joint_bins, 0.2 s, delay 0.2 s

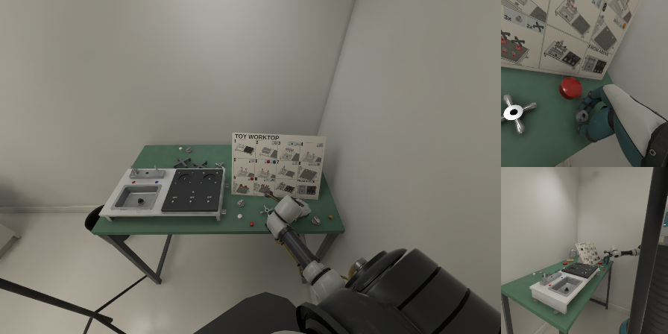R joints -4 17 88 -19 -74 79, 366 -438 819, 1 0 -100, 30 -95 0, 24, tips 15 28 124, 24 67 125, 6 67 125, -10 40 63, -21 39 57. Torso joints 462. Base. Head -30 44. Camera 61 -46 1568, 62 -36 -70, -50 -87 0

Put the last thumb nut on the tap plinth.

124 139 144 148 138 94 24 128 129 127 128 127 128 128 128 128 128 128 127 128 128 127 128 128 128 128 128 128
